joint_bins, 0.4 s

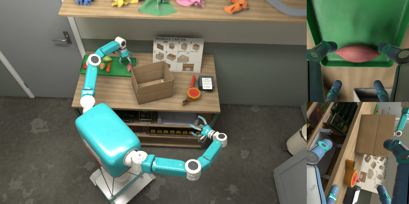R joints 81 77 -84 70 -8 80 128, 519 -319 166, -1 93 -37, 69 28 67, 110, tips 0 -62 123, 62 0 123, 0 62 123, -62 0 124. L joints 100 71 -110 51 -54 78 83, 571 522 102, 10 -10 -99, 2 100 -10, 91, tips 0 52 123, 52 0 124, 0 -52 123, -52 0 123. Torso joints 362. Base. Camera -206 -681 1642, 36 40 -84, 74 -67 0

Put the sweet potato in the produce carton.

128 128 128 129 128 128 128 224 128 128 128 128 128 128 128 128 128 128 128 128 113 116 132 120 130 118 116 166 128 127 128 126 128 128 128 129 128 128 128 128 128 128 128 128
